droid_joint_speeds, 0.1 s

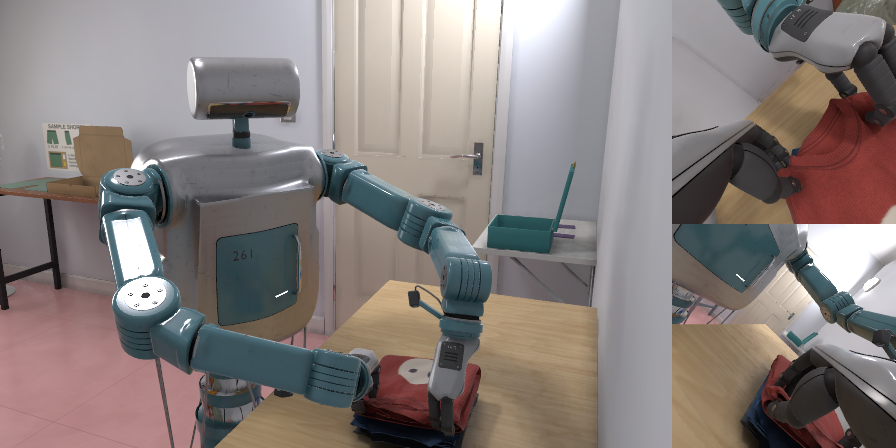R joints 75 21 -77 61 131 -76 -93, 486 -25 66, -20 37 -91, -42 80 42, 15, tips 15 31 125, 21 61 125, 4 61 125. L joints 86 6 -79 49 79 -70 -21, 609 37 66, -15 28 -95, -44 84 31, 16, tips 15 -31 125, 21 -62 125, 4 -62 126. Torso joints 239. Base. Camera 1113 -629 580, -73 64 -24, 66 75 0

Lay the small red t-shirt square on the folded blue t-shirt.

[0.04, 0.05, -0.03, 0.11, -0.07, 0.05, 0.07, 0.80, 0.005, -0.011, -0.001, 0.001, 0.012, 0.000, 0.000, 0.000, 0.000, 0.01, -0.02, 0.03, -0.04, 0.02, 0.00, -0.03, 0.81, 0.000, 0.000, 0.000, 0.001, -0.009, -0.001, 0.004, -0.016, -0.002, 0.000, 0.000, 0.000, 0.00]
